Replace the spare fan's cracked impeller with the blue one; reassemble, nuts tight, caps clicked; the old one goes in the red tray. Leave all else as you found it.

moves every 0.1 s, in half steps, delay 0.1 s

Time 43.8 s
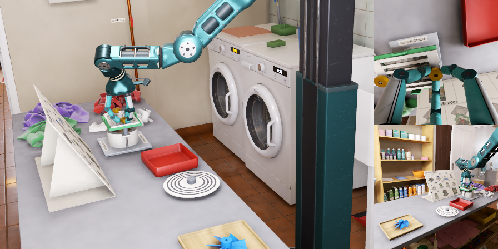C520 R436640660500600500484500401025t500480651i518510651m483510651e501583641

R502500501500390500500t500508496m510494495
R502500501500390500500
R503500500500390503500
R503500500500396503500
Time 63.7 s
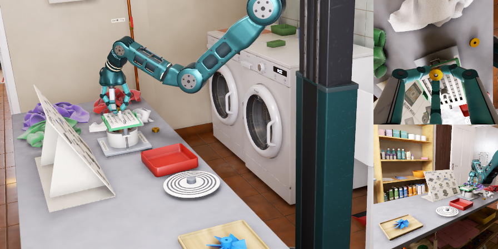C520 R425640691500600500586500448029t500477651i520512652m480511652e498609661

hold
R503502500498544499500i500500499
R501502498498588499500
R498500499500602500500
R498500499501602498500
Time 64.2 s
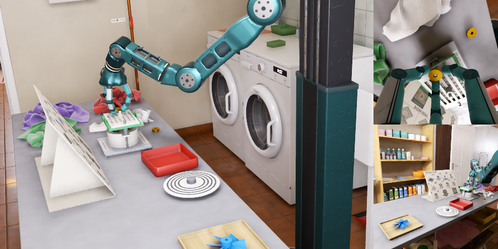C520 R426640691500600499557499418030t500477651i520511651m480512652e494605659

R500500500501604498500m500500499
R500500500501602498500t500500501i500500501m501499500
R499498502501596498500t500502501i498499501m502499501
R497498500500588500500
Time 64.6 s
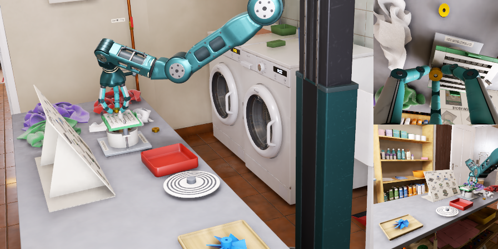C520 R426641691500600499484499401030t500477652i520512652m480511652e485592659

R500498500502564501500t500501500i498499500m502499500
R500498500501530498500t500504498i493496497m506497497
R500500500500488500500t500508496i489493494m511494494
R500500500500446500500t500504498i494496497m506497497
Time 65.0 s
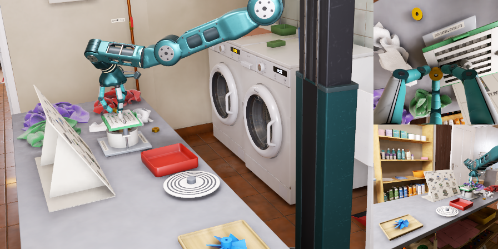C520 R425640691501600500450500414026t500479652i519511652m482510652e481584659

R500500500500420500500t500505498i493496497m506497497
R500500500500406500500i493496497m506496497
R502500501500398500500t500506498i492495496m507496497
R502500501500396500500t500507497i490494495m509495496
